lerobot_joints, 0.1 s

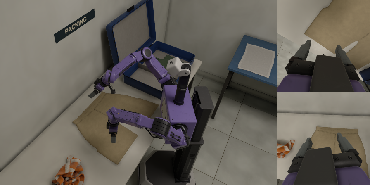R joints 139 24 59 88 -55 -89 100, 609 -133 310, 57 -18 -80, -30 -95 0, 87. L joints 152 19 34 106 -14 -75 59, 467 130 172, 1 0 -100, -6 -100 0, 87. Torso joints 656. Base. Camera 425 1109 1535, -7 -71 -70, -100 5 5
{"right_j1.pos": 139.3, "right_j2.pos": 23.9, "right_j3.pos": 59.4, "right_j4.pos": 87.9, "right_j5.pos": -54.8, "right_j6.pos": -89.4, "right_j7.pos": 99.6, "right_grip.pos": 92, "left_j1.pos": 151.9, "left_j2.pos": 19.5, "left_j3.pos": 34.2, "left_j4.pos": 105.7, "left_j5.pos": -13.8, "left_j6.pos": -74.5, "left_j7.pos": 59.2, "left_grip.pos": 93, "t1.pos": 656.0, "forward.pos": 0.0, "left.pos": 0.0, "turn_left.pos": 0.0}

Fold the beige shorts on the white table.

{"right_j1.pos": 134.1, "right_j2.pos": 22.1, "right_j3.pos": 59.0, "right_j4.pos": 85.0, "right_j5.pos": -57.8, "right_j6.pos": -86.5, "right_j7.pos": 99.4, "right_grip.pos": 89, "left_j1.pos": 151.0, "left_j2.pos": 22.5, "left_j3.pos": 33.5, "left_j4.pos": 108.0, "left_j5.pos": -18.3, "left_j6.pos": -72.3, "left_j7.pos": 53.8, "left_grip.pos": 89, "t1.pos": 655.7, "forward.pos": 0.0, "left.pos": 0.0, "turn_left.pos": 0.0}
